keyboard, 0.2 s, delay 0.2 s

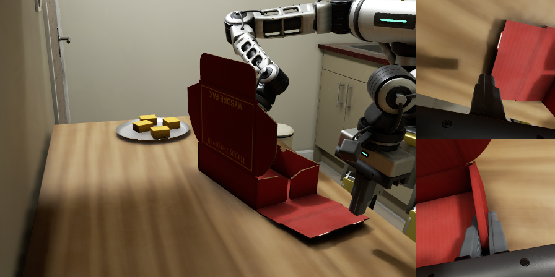R 44 366 987, -56 77 -32, -49 0 87, 9. L 254 341 654, -8 99 14, -49 -16 86, 0. Base. Camera 405, 0 32 95, 100 -1 0

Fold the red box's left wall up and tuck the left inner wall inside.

R> x2 L> a4 f24 w6 k4 l2
